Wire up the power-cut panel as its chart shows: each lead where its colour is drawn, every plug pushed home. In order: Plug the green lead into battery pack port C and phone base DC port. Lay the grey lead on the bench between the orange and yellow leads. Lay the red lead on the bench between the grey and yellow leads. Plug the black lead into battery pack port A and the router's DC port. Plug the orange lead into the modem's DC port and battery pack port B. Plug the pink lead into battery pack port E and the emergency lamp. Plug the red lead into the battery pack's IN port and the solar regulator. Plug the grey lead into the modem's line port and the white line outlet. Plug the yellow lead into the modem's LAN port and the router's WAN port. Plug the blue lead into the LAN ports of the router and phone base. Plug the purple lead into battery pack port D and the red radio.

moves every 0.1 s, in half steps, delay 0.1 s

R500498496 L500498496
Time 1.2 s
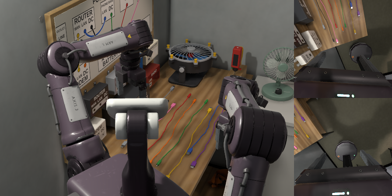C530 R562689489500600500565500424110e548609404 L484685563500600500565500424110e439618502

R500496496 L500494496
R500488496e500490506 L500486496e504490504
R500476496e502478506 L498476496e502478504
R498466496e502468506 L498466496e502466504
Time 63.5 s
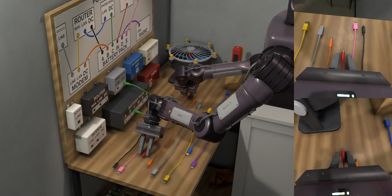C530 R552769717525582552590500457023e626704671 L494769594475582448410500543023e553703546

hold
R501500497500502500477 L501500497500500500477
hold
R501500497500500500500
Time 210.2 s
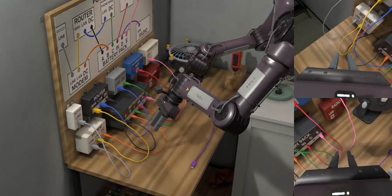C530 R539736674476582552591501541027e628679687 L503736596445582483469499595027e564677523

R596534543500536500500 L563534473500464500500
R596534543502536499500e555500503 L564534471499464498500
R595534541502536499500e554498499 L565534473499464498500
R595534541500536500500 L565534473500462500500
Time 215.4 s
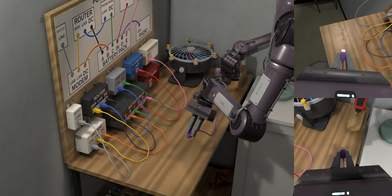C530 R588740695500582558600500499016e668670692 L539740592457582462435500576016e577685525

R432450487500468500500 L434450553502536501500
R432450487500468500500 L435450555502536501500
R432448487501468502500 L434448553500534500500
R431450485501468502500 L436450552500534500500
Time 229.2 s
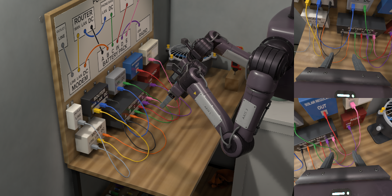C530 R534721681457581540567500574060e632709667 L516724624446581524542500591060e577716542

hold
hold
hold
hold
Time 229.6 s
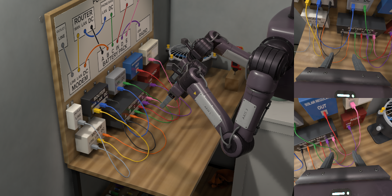C530 R534721681457581540567500574060e632709667 L516724624447581524542500591060e577716542

done
